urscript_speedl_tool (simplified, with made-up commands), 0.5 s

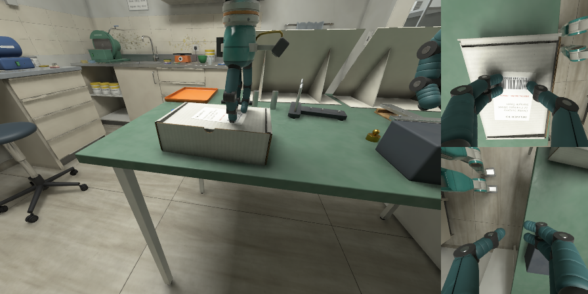R 241 41 151, -1 100 -1, 0 1 100, 30, tips 0 -24 145, 12 23 147, -12 23 146. L 35 113 340, 1 100 1, -33 1 -94, 39, tips 0 29 146, 12 -27 146, -12 -27 146. Base. Head 0 32. Camera 201, 0 52 85, 100 0 0

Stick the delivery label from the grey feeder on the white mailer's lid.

right: speedl(in_tool([0.000, 0.000, 0.000, 0.00, 0.00, 0.00]), a=5)
right: rq_move(194)
right: set_thumb([0.000, 0.000, 0.000])
right: set_index([0.000, 0.000, 0.000])
right: set_middle([0.000, 0.000, 0.000])
left: speedl(in_tool([-0.003, -0.001, -0.061, 0.00, 0.01, -0.01]), a=5)
left: rq_move(172)
left: set_thumb([0.000, 0.000, 0.000])
left: set_index([0.000, -0.002, 0.001])
left: set_middle([0.000, 0.000, 0.000])
set_base([0.000, 0.000, 0.000])
set_head([0.00, 0.00])
